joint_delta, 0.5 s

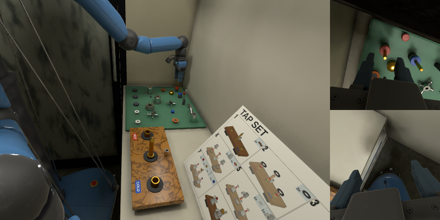R joints 43 -5 121 0 -102 0, 344 -463 132, 18 -16 -97, -68 -73 0, 94. L joints 28 36 58 1 -90 -9, 593 488 100, 7 3 -100, 33 -94 0, 40. Torso joints 792. Base. Camera 433 -507 511, 8 83 -56, 99 -2 11

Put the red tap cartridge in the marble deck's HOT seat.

L500513393500593494500 B500500500
